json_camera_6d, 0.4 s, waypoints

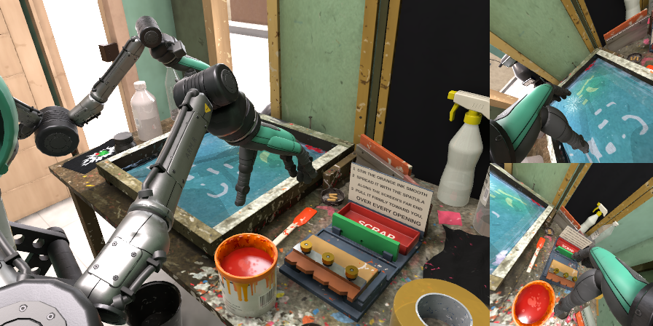R 41 37 635, 7 86 51, 81 -35 48, 96, tips 15 -12 123, 21 106 124, 4 106 125, -13 107 122, -28 104 102. L -107 -155 988, 7 86 51, -81 35 -48, 96, tips 15 12 123, 21 -106 124, 4 -106 125, -13 -107 122, -28 -104 102. Base. Camera 597, -7 -86 -51
{"right": {"position": [0.041, 0.037, 0.635], "rotation": [-0.584, -0.378, 0.718, 0.809, -0.346, 0.476], "gripper": 0.096, "thumb": [0.015, -0.012, 0.123], "index": [0.021, 0.106, 0.124], "middle": [0.004, 0.106, 0.125], "ring": [-0.013, 0.107, 0.122], "little": [-0.028, 0.104, 0.102]}, "left": {"position": [-0.107, -0.155, 0.988], "rotation": [0.585, 0.379, -0.717, -0.808, 0.345, -0.477], "gripper": 0.096, "thumb": [0.015, 0.012, 0.123], "index": [0.021, -0.106, 0.124], "middle": [0.004, -0.106, 0.125], "ring": [-0.013, -0.107, 0.122], "little": [-0.028, -0.104, 0.102]}, "base": [0.000, 0.000, 0.000]}

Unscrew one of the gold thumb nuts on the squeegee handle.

{"right": {"position": [0.041, 0.037, 0.634], "rotation": [-0.584, -0.378, 0.718, 0.809, -0.346, 0.476], "gripper": 0.075, "thumb": [0.015, -0.012, 0.123], "index": [0.015, 0.106, 0.124], "middle": [0.005, 0.048, 0.089], "ring": [-0.011, 0.046, 0.093], "little": [-0.023, 0.052, 0.097]}, "left": {"position": [-0.107, -0.155, 0.988], "rotation": [0.585, 0.379, -0.717, -0.808, 0.345, -0.477], "gripper": 0.096, "thumb": [0.015, 0.012, 0.123], "index": [0.021, -0.106, 0.124], "middle": [0.004, -0.106, 0.125], "ring": [-0.013, -0.107, 0.122], "little": [-0.028, -0.104, 0.102]}, "base": [0.000, 0.000, 0.000]}
